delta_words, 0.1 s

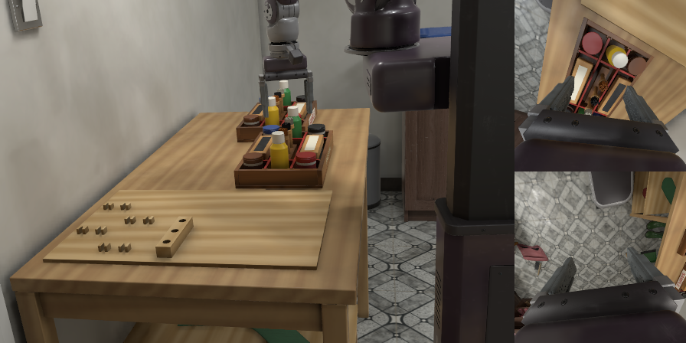R 576 126 1258, 0 100 0, -100 0 9, 94. L 45 318 1325, 0 100 0, -100 0 -6, 90. Base. Camera 480, -3 33 94, 100 8 0

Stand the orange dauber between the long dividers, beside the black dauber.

R right 0 tipaway 0 L right 20 up 31 near 35 tipaway 0 open 4 B500500500
